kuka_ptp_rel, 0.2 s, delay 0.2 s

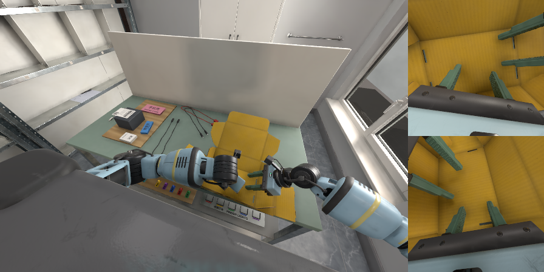R joints 65 41 -78 98 -92 47 -44, 437 -70 869, 4 67 -74, 100 -5 1, 49. L joints 60 19 -75 111 -146 91 55, 400 10 883, 34 -13 -93, -42 -91 -2, 66. Torso joints 499. Base. Camera 114 28 1426, 66 23 -71, 33 -94 0

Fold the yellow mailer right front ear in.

R: PTP_REL {A1 -0.44, A2 1.20, A3 0.10, A4 0.99, A5 0.64, A6 0.01, A7 -1.31}
R: GRIP(50.1)
